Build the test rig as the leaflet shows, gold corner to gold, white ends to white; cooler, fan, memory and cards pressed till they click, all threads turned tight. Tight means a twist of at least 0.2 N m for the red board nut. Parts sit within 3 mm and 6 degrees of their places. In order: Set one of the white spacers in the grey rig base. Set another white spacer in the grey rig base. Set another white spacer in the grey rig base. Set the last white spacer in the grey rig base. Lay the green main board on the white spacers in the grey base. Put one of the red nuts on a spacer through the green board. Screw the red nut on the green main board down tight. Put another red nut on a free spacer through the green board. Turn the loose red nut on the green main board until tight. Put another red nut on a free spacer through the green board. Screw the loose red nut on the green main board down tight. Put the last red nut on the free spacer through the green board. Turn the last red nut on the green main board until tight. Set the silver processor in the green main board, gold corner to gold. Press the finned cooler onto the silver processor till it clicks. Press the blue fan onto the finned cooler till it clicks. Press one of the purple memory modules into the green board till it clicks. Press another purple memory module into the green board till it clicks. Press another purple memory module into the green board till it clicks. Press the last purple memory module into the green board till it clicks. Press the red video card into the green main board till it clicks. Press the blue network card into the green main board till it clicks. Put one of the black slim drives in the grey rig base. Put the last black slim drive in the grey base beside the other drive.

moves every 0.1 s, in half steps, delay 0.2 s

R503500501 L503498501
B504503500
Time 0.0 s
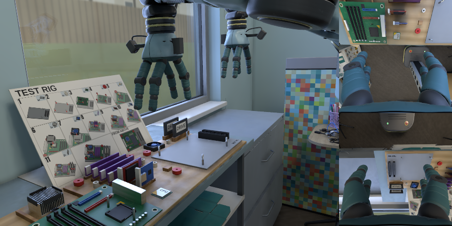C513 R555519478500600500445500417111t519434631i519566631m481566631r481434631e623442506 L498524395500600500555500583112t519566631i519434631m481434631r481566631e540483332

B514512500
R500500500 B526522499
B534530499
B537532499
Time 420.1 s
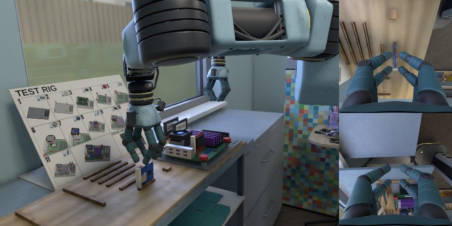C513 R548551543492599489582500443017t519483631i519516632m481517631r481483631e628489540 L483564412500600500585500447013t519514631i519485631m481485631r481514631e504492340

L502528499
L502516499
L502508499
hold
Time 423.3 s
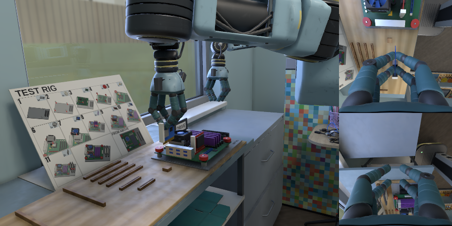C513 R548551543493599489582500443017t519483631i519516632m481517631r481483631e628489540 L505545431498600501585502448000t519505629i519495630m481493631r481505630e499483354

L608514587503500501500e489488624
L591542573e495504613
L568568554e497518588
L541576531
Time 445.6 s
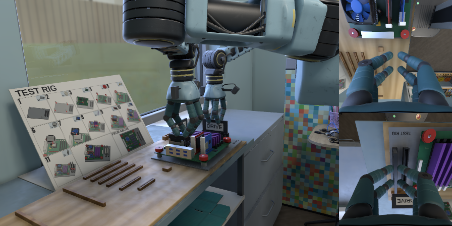C513 R539563498498600497447497416005t518490630i519511630m481511630r481489630e604486535 L509552428500600497585498447008t519512631i519487631m481487631r481513631e498485355

R488454503500436500500
R481468506500412500500t500498500i500502500m500502500r500498500
R479484507502400499500t500498501i500502501m500502501r500498501
R477494507502396499500t500498501m500502501r500498501
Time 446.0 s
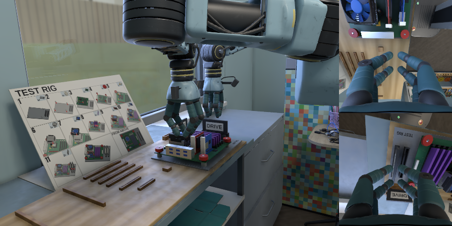C513 R537556499499600497473497404009t518488630i519513630m481513630r481487630e604484535 L509552428500600497585498447008t519512631i519487631m481487631r481513631e498485355

R476498506502394499500t500498501i500502501r500498501e474504489
R476500506500392500500e476500488
R476500506501392502500i500501500m500501500
R477500507501392502500r500499500
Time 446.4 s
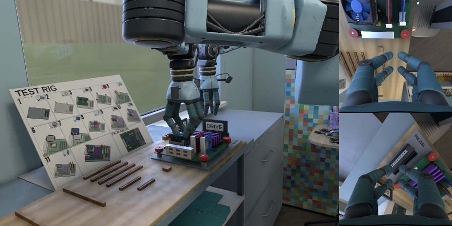C513 R533556500502600498532497405013t518485631i519515631m481514631r481485631e600484533 L509552428500600497585498447008t519512631i519487631m481487631r481513631e498485355

R477500507501394502500
R477500507501394502500
R475500508501392502500
R477500507501392502500
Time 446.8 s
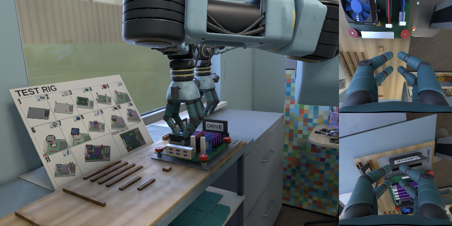C513 R528556502502600499585498447014t518485631i519515631m481515631r481485631e597486532 L509552428500600497585498447008t519512631i519487631m481487631r481513631e498486355

R477502507500392500500
R477500507501392502500
R477500507501394502500
R477500507499394503500e483502490
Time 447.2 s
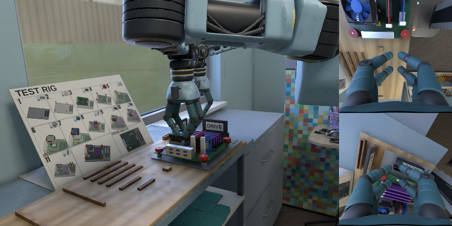C513 R525556503502600500600498499014t518485631i519515631m481515631r481485631e594487530 L509552428500600497585498447008t519512631i519487631m481487631r481513631e498486355

R477500507498392501500
R477500507498392501500
R477500507501392502500
R477500507501392502500
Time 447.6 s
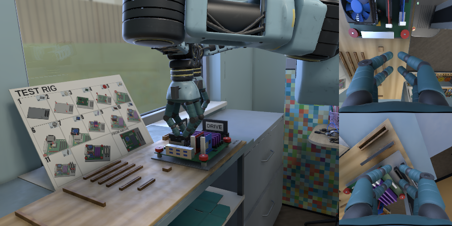C513 R520556504502600500582498557014t518485631i519515631m481515631r481485631e591488529 L509552428500600497585498447008t519512631i519487631m481487631r481513631e498485355

R477500507499394503500
R479502507498394501500
R479500507498392501500
R478500509500392500500
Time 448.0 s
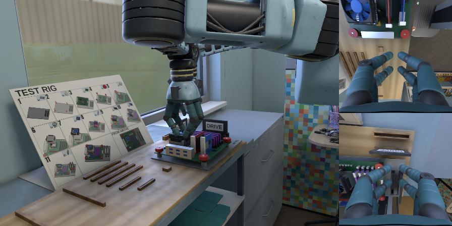C513 R516557506501600500528499596014t518485631i519515631m481515631r481485631e589489527 L509552428500600497585498447008t519512631i519487631m481487631r481513631e498485355

R477500507501392502500
R477500507498394501500
R477500507498394501500
R477500507498394501500
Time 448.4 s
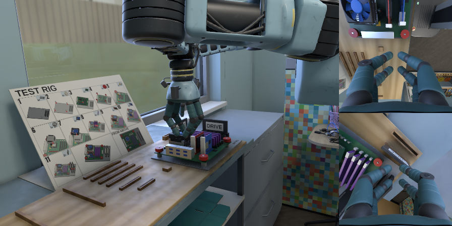C513 R512557507500600500467500594014t518485631i519515631m481515631r481485631e586491525 L509552428500600497585498447008t519512631i519487631m481487631r481513631e498485355

R479500507500398500500
R483500505500416500500
R489500505500438500500
R494500502501464502500
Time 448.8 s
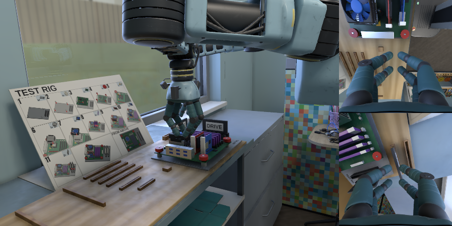C513 R508557508501600500426501568014t518485631i519515631m481515631r481485631e583492523 L509552428500600497585498447008t519512631i519487631m481487631r481513631e498485355

hold
hold
R503498501
hold
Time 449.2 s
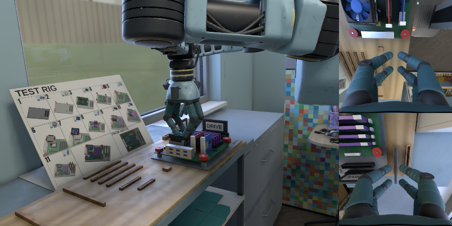C513 R507557508500600500416500555014t518485631i519515631m481515631r481485631e582493522 L509552428500600497585498447008t519512631i519487631m481487631r481513631e498485355

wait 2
R502508499
R501518497
R500530496
R500536496
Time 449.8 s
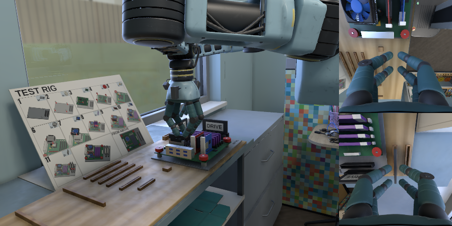C513 R507558508500600500417500555014t518485631i519515631m481515631r481485631e582493522 L509552428500600497585498447008t519512631i519487631m481487631r481513631e498485355

R501534497
R504528498
R504516498
hold
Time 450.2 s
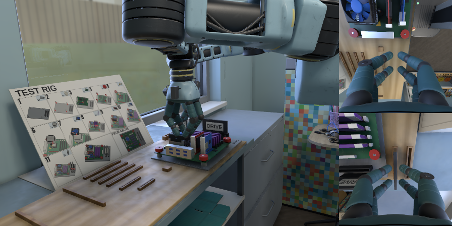C513 R507564508500600500417500555014t518485631i519515631m481515631r481485631e581496521 L509552428500600497585498447008t519512631i519487631m481487631r481513631e498485355

R502502499
Rt500504500i500495500m500495500r500505500
hold
Rt500504500i500495500m500495500r500505500
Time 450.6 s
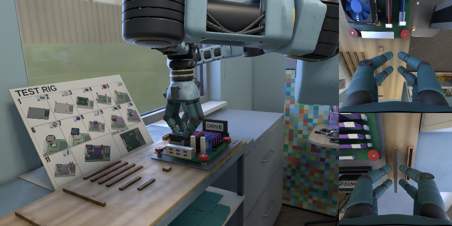C513 R507565508500600500417500555013t518485631i519515631m481515631r481485631e581496521 L509552428500600497585498447008t519512631i519487631m481487631r481513631e498485355

Rt500504500i500495500m500494500r500505500
Rt500504500i500495500m500494500r500505500
Rt500501500i500499499m500498499r500502499
Rt500509495i500485492m500485492r500515492
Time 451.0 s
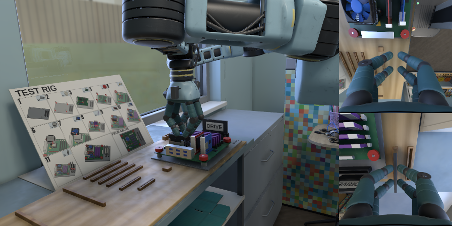C513 R507565508500600500417500555003t518490631i519510631m481509632r481490631e581496521 L509552428500600497585498447008t519512631i519487631m481487631r481513631e498485355

Rt500518489i500472482m500472481r500528482
Rt500524485i500464474m500464473r500536474
Ri500466476
Rt500522487m500466475
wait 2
R502482499
R502462499
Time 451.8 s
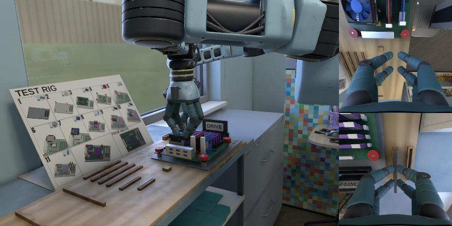C513 R507565508500600500417500555000t518492630i519508630m481508631r481492630e581496521 L509552428500600497585498447008t519512631i519487631m481487631r481513631e498485355

R504426498e500460500
R506398500500504500500
R517388493500520500500
R531396485500542500500
